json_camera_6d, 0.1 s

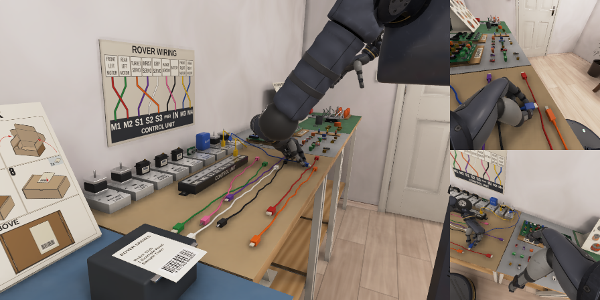R 491 -264 1220, -21 98 -4, -84 -16 53, 96, tips 15 -12 123, 21 106 124, 4 106 125, -13 107 122, -28 104 102. L 288 44 1108, 55 83 -8, -46 22 -86, 5, tips 15 -32 124, 16 -59 126, 7 -44 65, -10 -41 58, -21 -40 53. Base. Camera 335, 2 -97 -25
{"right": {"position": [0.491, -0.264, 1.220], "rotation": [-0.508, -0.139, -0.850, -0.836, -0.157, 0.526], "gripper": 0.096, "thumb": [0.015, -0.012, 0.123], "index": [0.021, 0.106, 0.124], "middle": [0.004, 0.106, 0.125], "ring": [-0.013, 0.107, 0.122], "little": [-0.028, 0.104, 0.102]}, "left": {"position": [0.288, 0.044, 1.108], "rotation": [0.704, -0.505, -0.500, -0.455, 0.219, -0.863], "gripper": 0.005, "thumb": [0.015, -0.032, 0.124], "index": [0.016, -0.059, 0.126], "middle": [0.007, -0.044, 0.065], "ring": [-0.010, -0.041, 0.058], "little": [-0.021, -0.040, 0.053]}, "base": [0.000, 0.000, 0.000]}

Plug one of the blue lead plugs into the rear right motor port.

{"right": {"position": [0.491, -0.264, 1.220], "rotation": [-0.508, -0.138, -0.850, -0.836, -0.157, 0.526], "gripper": 0.096, "thumb": [0.015, -0.012, 0.123], "index": [0.021, 0.106, 0.124], "middle": [0.004, 0.106, 0.125], "ring": [-0.013, 0.107, 0.122], "little": [-0.028, 0.104, 0.102]}, "left": {"position": [0.288, 0.031, 1.105], "rotation": [0.704, -0.505, -0.500, -0.455, 0.220, -0.863], "gripper": 0.000, "thumb": [0.016, -0.037, 0.123], "index": [0.017, -0.053, 0.124], "middle": [0.007, -0.044, 0.064], "ring": [-0.011, -0.043, 0.057], "little": [-0.021, -0.040, 0.052]}, "base": [0.000, 0.000, 0.000]}
